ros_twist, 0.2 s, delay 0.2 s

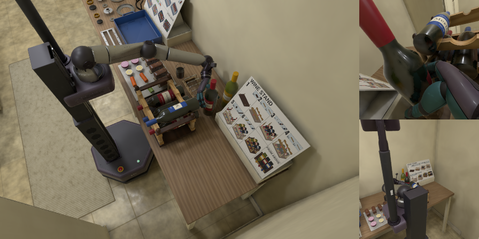R 611 -321 117, 16 -84 -52, -98 -18 0, 89, tips 15 -5 125, 21 99 126, 4 99 125, -12 100 122, -27 94 107. Base. Camera 133 -928 1255, 20 44 -87, 90 -44 -2

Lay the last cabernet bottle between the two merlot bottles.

twist: {linear: {x: 0.000, y: 0.000, z: 0.000}, angular: {x: 0.00, y: 0.00, z: 0.00}}
gripper: {position: 0.074}
thumb: {thumb_x: 0.000, thumb_y: 0.018, thumb_z: 0.000}
index: {index_x: 0.000, index_y: -0.012, index_z: 0.000}
middle: {middle_x: 0.000, middle_y: -0.014, middle_z: 0.000}
ring: {ring_x: 0.000, ring_y: -0.011, ring_z: 0.000}
little: {little_x: 0.000, little_y: -0.014, little_z: 0.002}
cmd_vel: {linear: {x: 0.000, y: 0.000}, angular: {z: 0.00}}
